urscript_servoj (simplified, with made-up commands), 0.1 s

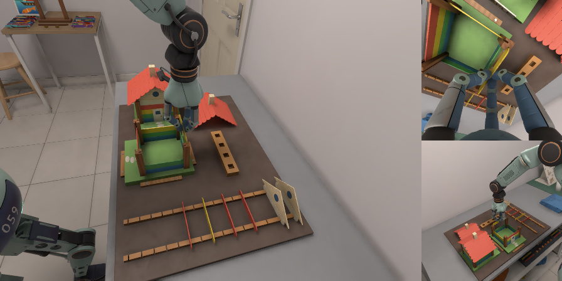R joints -12 30 99 -2 44 13, 489 108 931, -1 0 -100, 100 1 -1, 0, tips 0 -9 146, 5 3 146, -5 3 145. Torso joints 283. Base. Camera 409 -334 1320, 25 67 -70, 96 -27 8
servoj([-0.2118, 0.5247, 1.7218, -0.0358, 0.7753, 0.2290])
rq_move(255)
set_thumb([0.000, -0.009, 0.146])
set_index([0.005, 0.003, 0.146])
set_middle([-0.005, 0.003, 0.145])
set_torso([0.283])
set_base([0.000, 0.000, 0.0000])

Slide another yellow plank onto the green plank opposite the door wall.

servoj([-0.2111, 0.5491, 1.7250, -0.0367, 0.7479, 0.2295])
rq_move(205)
set_thumb([0.000, 0.014, 0.131])
set_index([-0.022, -0.013, 0.121])
set_middle([0.023, -0.013, 0.121])
